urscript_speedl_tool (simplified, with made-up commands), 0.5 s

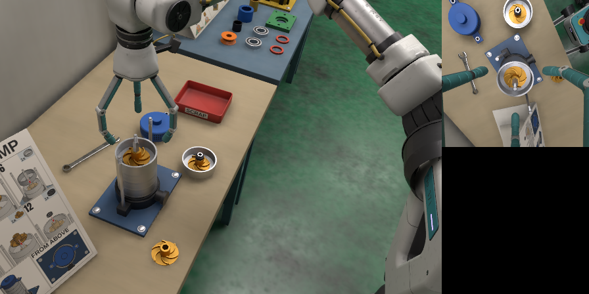R -98 577 600, 1 100 0, 16 0 -99, 106, tips 0 -59 199, 51 29 199, -51 30 199. Base. Camera 1573, 9 71 70, 99 -12 0

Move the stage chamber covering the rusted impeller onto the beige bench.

speedl(in_tool([-0.001, 0.000, 0.010, 0.00, 0.00, 0.00]), a=5)
rq_move(100)
set_thumb([0.000, 0.000, 0.000])
set_index([0.000, 0.000, 0.000])
set_middle([0.000, 0.000, 0.000])
set_base([0.000, 0.000, 0.000])
